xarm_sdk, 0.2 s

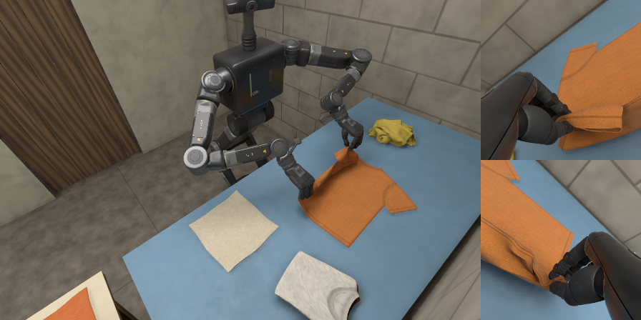R 490 -148 880, 13 2 -99, 98 14 13, 0, tips 14 36 125, 23 49 125, 3 52 126, -13 47 122, -27 49 109. L 467 162 919, 14 2 -99, -98 -15 -14, 0, tips 15 -36 126, 23 -50 126, 3 -49 127, -13 -47 121, -28 -49 109. Base. Camera 901 -694 1712, -61 39 -69, 61 79 -9
right.set_servo_cartesian([490.2, -148.0, 880.3, 172.2, 0.1, 97.8])
right.set_gripper_position(0)
right.move_thumb(14.1, 36.2, 125.1)
right.move_index(22.8, 49.2, 125.3)
right.move_middle(3.4, 51.7, 125.7)
right.move_ring(-13.0, 47.5, 121.9)
right.move_little(-27.2, 49.2, 109.1)
left.set_servo_cartesian([466.9, 161.6, 918.7, -171.7, -0.1, -81.6])
left.set_gripper_position(0)
left.move_thumb(15.2, -35.7, 125.6)
left.move_index(22.5, -50.3, 125.7)
left.move_middle(3.3, -49.3, 126.6)
left.move_ring(-12.6, -46.8, 121.2)
left.move_little(-28.0, -49.1, 109.4)
base.move(0.0, 0.0, 0.0)

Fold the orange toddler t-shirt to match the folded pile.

right.set_servo_cartesian([472.4, -150.3, 875.3, 171.6, 0.1, 97.8])
right.move_thumb(17.1, 57.1, 117.5)
right.move_index(20.3, 37.9, 120.2)
right.move_middle(4.0, 45.8, 122.6)
right.move_ring(-13.0, 47.4, 121.9)
right.move_little(-27.1, 49.1, 109.1)
left.set_servo_cartesian([453.1, 162.4, 921.7, -171.1, -0.2, -82.6])
left.move_thumb(16.8, -55.5, 118.8)
left.move_index(20.4, -40.0, 121.9)
left.move_middle(4.3, -42.4, 122.9)
left.move_ring(-12.6, -46.6, 121.1)
base.move(-0.1, -0.1, 0.0)
